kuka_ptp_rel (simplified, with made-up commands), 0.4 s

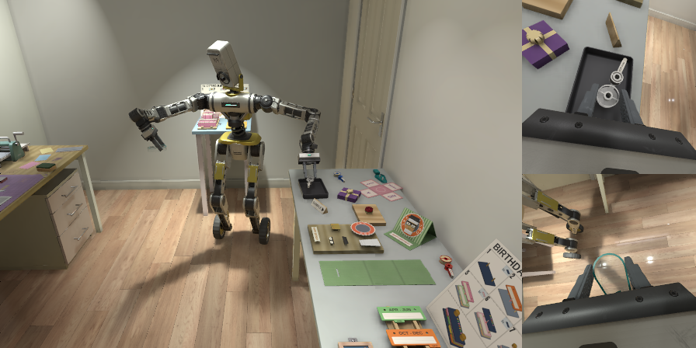R joints 80 40 -56 54 -81 108 -88, 536 -278 983, -14 49 -86, 96 27 0, 54. L joints 37 78 -46 87 -120 41 30, 532 537 871, 67 17 -72, 24 -97 0, 37. Torso joints 366. Base. Camera 2190 622 1657, -89 -19 -43, -20 98 -1

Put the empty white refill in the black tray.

R: PTP_REL {A1 0.01, A2 -0.04, A3 -0.01, A4 -0.06, A5 -0.02, A6 0.01, A7 -0.02}
R: GRIP(48.6)
L: PTP_REL {A1 -0.34, A2 -0.45, A3 -0.19, A4 -0.44, A5 -0.47, A6 -0.55, A7 0.19}
L: GRIP(34.2)
